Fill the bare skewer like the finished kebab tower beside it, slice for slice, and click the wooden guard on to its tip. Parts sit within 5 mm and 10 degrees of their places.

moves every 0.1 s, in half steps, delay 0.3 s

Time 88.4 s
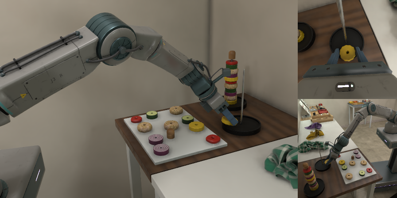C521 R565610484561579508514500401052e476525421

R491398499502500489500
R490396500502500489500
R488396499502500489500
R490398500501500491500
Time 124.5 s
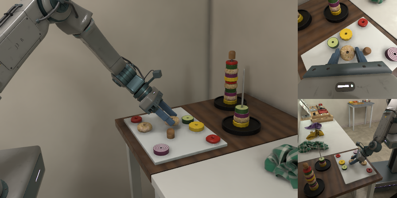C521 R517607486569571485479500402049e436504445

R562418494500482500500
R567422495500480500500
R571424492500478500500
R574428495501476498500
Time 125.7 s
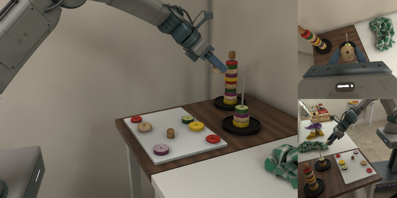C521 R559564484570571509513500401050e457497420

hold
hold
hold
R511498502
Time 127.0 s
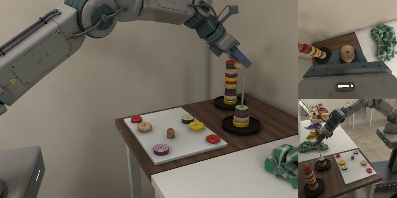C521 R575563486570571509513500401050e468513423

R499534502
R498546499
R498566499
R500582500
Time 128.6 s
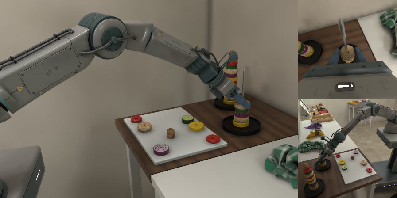C521 R576598486570570509513500401050e471525429

hold
R498498499
R488498499
R474498499
R448496498
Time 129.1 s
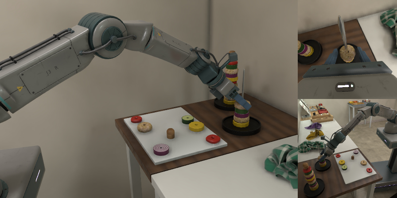C521 R576598486570570509513500401063e471525429

R424494501
R402496506
R391498510
R388502515499504502500
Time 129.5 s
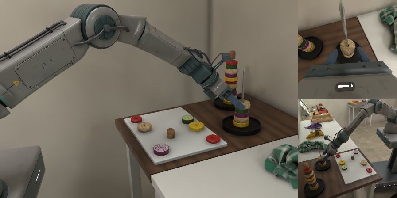C521 R566598486570570509513500401063e464515431

R387502520499508502500
R389504524499512502500
R389506524500514500500
R391508525500514500500
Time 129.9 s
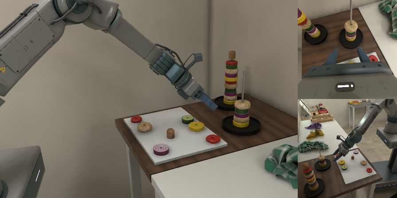C521 R543598489570571508511500401063e447504438

R392508528500516500500
R392508530500516500500
R392512530500516500500
R394514531499514502500
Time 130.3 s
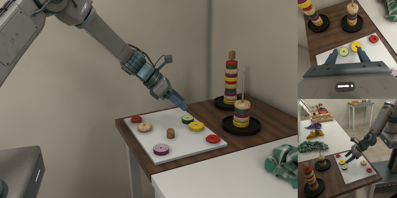C521 R520599494571571501501500400063e432501445

R395516533499512502500
R405514529500510500500e447510524
R417516526500506500500
R442512518
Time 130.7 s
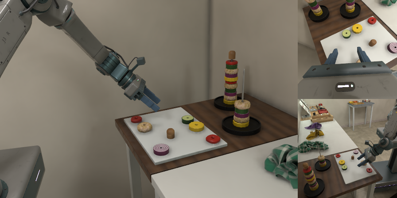C521 R497602500570571493490500400063e421501449

R466508511500502500500
R485504504
hold
hold
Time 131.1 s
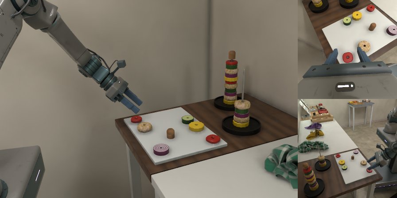C521 R484605504570571491487500401063e414502452

hold
hold
R500508500500500500497
R502520501
R501536503
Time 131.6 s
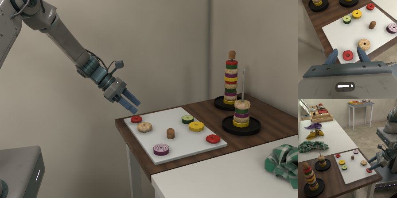C521 R483605505570571491487500401063e414503453

R501544503500500500497
R502540501
R501528498500500500497
hold
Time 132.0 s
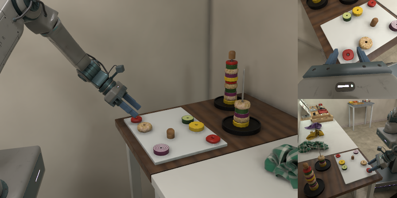C521 R483611505570571491487500401057e414507456

R500502500500500500497
hold
R500500500500500500497
hold
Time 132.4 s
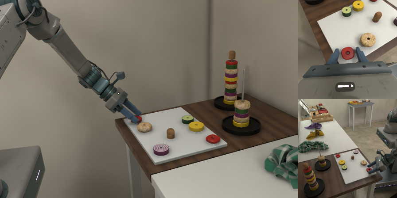C521 R484615505570571491487500401051e414509457

R500500500500500500497
hold
R501498498500500500497
R501488498
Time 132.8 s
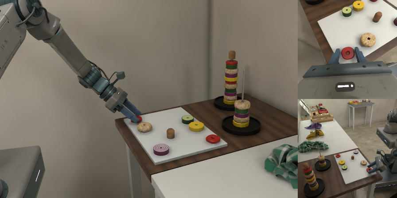C521 R484615505570571491487500401045e414510457

R504476498
R515456493
R531440487
R551426479500498500500
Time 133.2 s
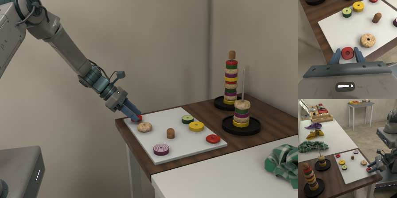C521 R484613505570571491487500401044e414508456

R564424474500496500500
R574426470500494500500
R579432469500492500500
R583438467500490500500
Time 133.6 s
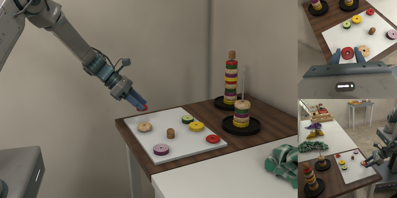C521 R493599501570571492489500401044e419499449

R585440468500488500500
R588444471500486500500
R591446470500486500500
R592450471500488500500
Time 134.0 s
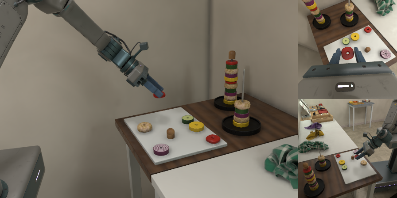C521 R511585495571571497496500400044e426492439

R593450474500488500500
R593456474500488500500
R597458475500488500500
R600460478500490500500
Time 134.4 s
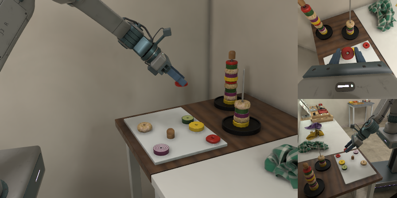C521 R530574489570571503505500400044e436490431

R599462483501492498500
R590470489
R578478493
R557486498500498500500
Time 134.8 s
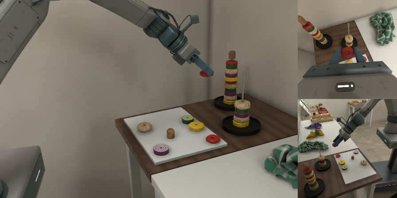C521 R551566485570571508512500401044e449493424

R536492500
R516496501
hold
hold
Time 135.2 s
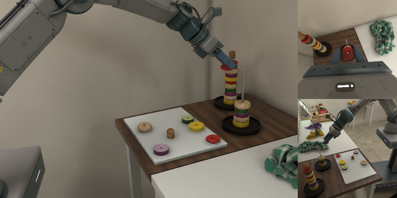C521 R563563484570571509514500401044e458499422

hold
hold
hold
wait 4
R511500502
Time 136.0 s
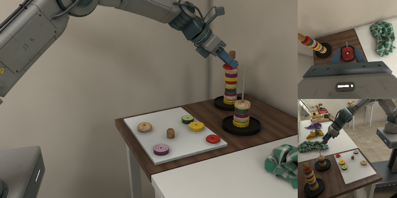C521 R564563484570571509514500401044e458500422

R525500505
R542502507
R549502507
R544502506
R534502504
R519504504
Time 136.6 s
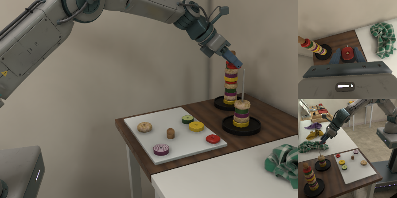C521 R570563485570571509514500401044e464507424

R509508501
R502514501
R500522500
R500538500
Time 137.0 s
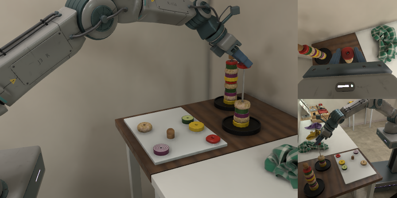C521 R576564486570571509514500401044e467513425

R500554500
R500578500
R498592499
R498592499
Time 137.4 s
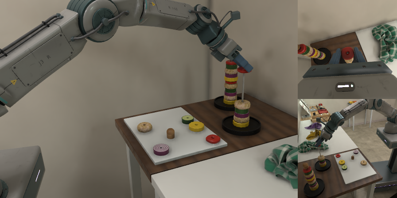C521 R576570486570571509514500401044e468515426

R500576500
R500552500
R498532499
hold
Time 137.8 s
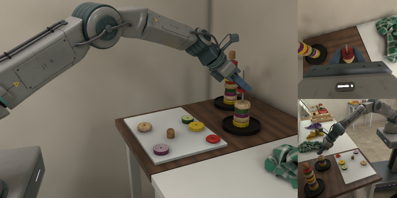C521 R576588486570571509514500401044e469521429

hold
R500502500
hold
R500502500500500500527
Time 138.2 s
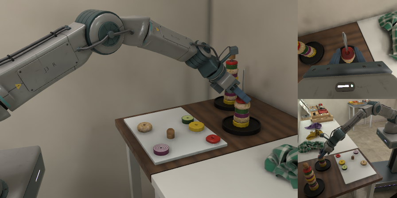C521 R576593486570571509513500401044e469523429

hold
hold
hold
R498498499
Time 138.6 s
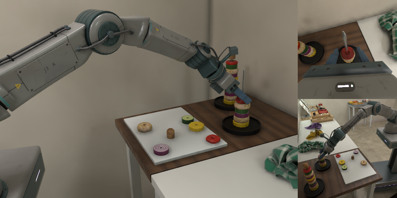C521 R576594486570571509514500401071e469523429

R490498500
R475496497
R450498495
R431500491500504500500
R419504491499516502500
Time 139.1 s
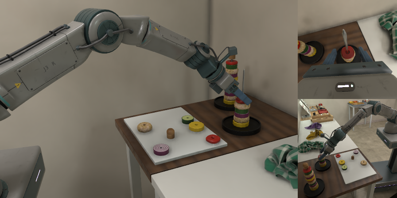C521 R574594486570571509514500401071e468520430

R420510489499530502500e433472549
R427514489500538500500
R435516492500540500500
R441520494500540500500
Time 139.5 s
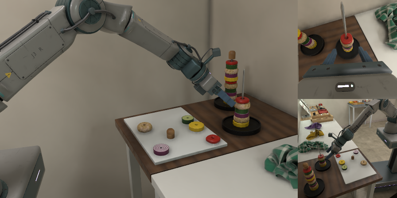C521 R558594484571571502503500400071e456510436

R444524493500538500500
R443530495498534499500
R446532494498528499500
R459528496500518500500
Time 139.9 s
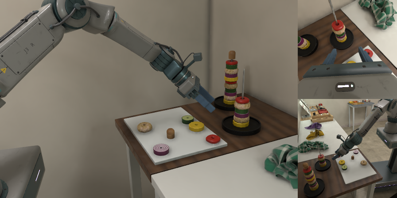C521 R545599483568571483475500403071e447512445

R473520496
R487510498
hold
hold
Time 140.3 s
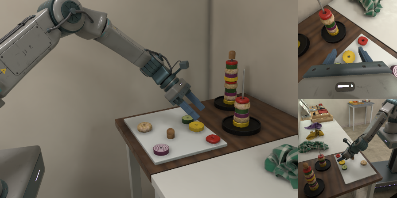C521 R536604482566571473462500407071e442515449

hold
R501510498500500500497
R501522498500500500496
R502536501
R502544501500500500497
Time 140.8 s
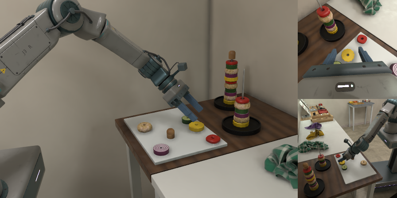C521 R536605482566571474462500407071e442515449

R500538500
R501526498500500500497
R500512500
R500504500500500500497
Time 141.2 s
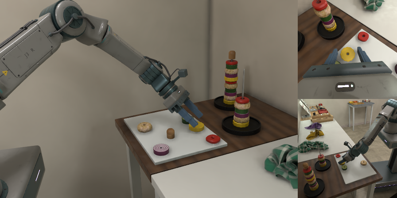C521 R536613482565571473462500408064e443520452

hold
R498500499500500500497
hold
R501500498500500500497
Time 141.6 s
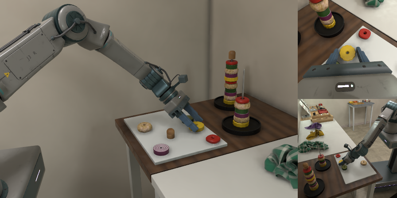C521 R536615482566571473462500408058e444521452

hold
R500498500
R500488500
R500476500
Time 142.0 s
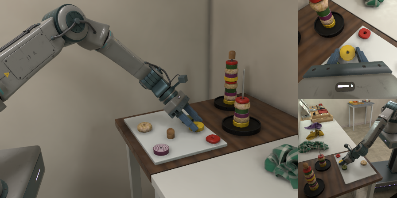C521 R536615482566571473462500408053e444521452

R506454499
R510434500500496500500
R519416501500486500500
R526408501499476502500
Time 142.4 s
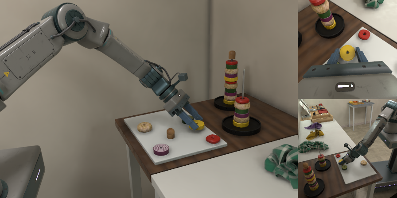C521 R536612482566571473462500407053e443518451

R532408503500470500500
R535414502500466500500
R538418504500464500500
R542420502500464500500
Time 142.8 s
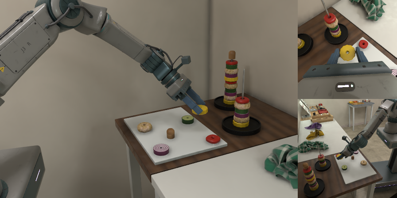C521 R541594482568571481473500404053e444506443

R549422502500466500500
R554422506502468501500
R557430505502478501500
R553444504500486500500
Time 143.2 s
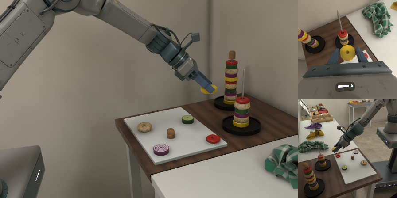C521 R549577483571571499499500400053e448497431

R538466504
R527482504
R513492502
hold
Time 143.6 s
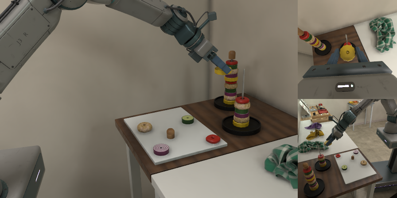C521 R560564484570571509513500401053e455498424

hold
hold
R512498501
R527498504
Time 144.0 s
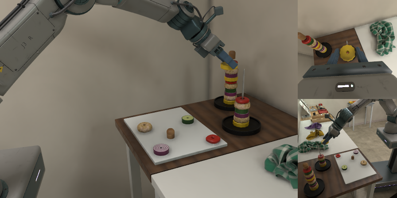C521 R563562484570571509513500401053e457499424

R544500506
R553502507
R550502505
R535504505
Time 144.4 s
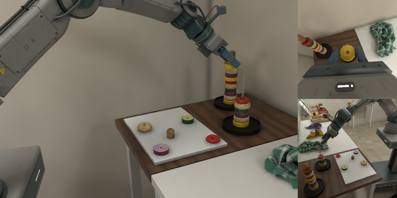C521 R568562485570571509513500401053e460503424

R521504502
R509508501
R503514499
R500522500
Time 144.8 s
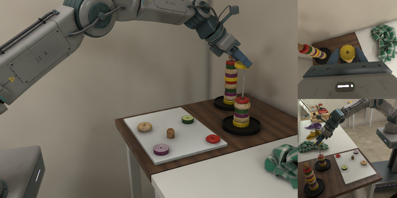C521 R576563486570571509513500401053e466513425

R499534502
R499550502
R498570499
R499582497
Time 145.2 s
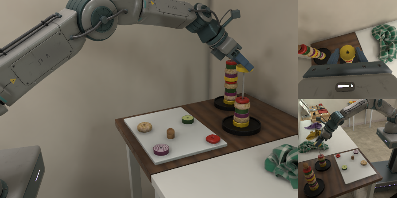C521 R576568486570571509513500401053e467514426

R500580500
R500568500
R500546500
R498528499
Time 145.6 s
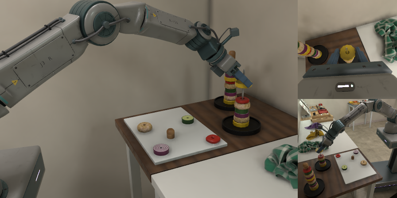C521 R576584486570571509513500401053e468519428

R498512499
hold
hold
hold
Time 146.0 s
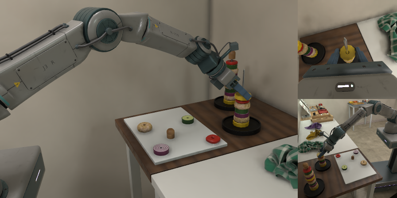C521 R576590486570571509513500401053e468521430

R500502500500500500512
hold
hold
hold
R494498498
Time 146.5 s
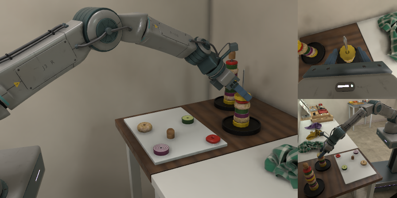C521 R576591486570571509513500401065e468521430

R485498497
R467496492
R445496482
R424500472e438428513
R409504462e423426520
